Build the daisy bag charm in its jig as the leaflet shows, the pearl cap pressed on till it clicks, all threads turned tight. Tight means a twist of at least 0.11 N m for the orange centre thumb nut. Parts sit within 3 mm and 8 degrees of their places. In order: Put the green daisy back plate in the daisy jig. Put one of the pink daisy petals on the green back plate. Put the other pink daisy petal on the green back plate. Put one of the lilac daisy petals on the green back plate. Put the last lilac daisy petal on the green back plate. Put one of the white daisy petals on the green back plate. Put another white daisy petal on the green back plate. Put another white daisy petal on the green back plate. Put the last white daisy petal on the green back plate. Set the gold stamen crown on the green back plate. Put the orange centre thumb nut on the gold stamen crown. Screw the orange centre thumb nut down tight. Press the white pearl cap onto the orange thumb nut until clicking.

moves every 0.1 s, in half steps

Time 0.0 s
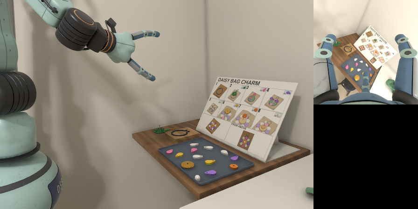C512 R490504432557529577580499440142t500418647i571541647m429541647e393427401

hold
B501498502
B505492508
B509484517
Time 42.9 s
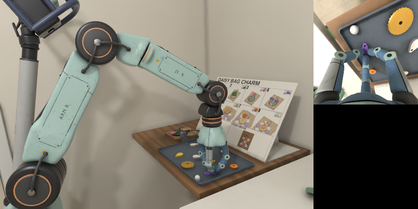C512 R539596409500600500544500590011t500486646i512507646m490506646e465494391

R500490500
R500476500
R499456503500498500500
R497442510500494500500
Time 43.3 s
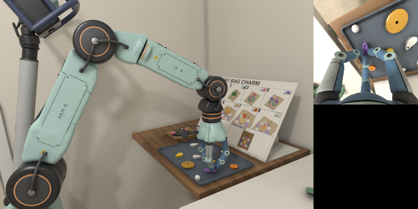C512 R539591409500600500543500590011t500486646i512507646m490506646e463493391

R492444541500476500500
R486458576500456500500
R479476604500442500500
R476492618501434502500
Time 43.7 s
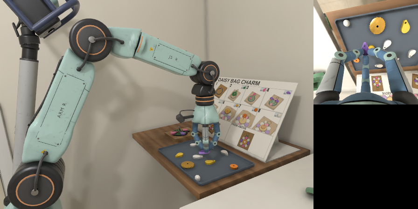C512 R536581424501600500516500599011t500486646i512507646m490506646e460492393

R474500620501432502500
R475500622501432502500
R474500620500432500500
R474500620502430499500
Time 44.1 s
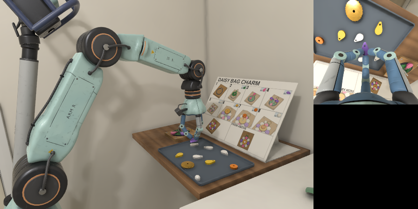C512 R530581450500600499465501594011t500486646i512507646m490506646e463496402

R474500619503432501500
R474500619501432502500
R475500622500432500500
R476500618502434499500
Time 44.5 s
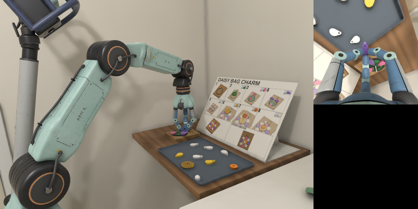C512 R525581472500600499427501569011t500486646i512507646m490506646e466504414

R476500613503436501500
R478502602503442501500
R479502593503446501500
R482504577500456500500
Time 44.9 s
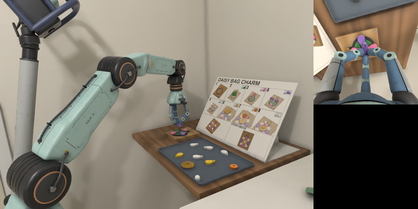C512 R519581498500600500403500524011t500486646i512507646m490506646e468516429

R489516555500468500500
R494528536502480499500
R496528518502490499500
R500520504
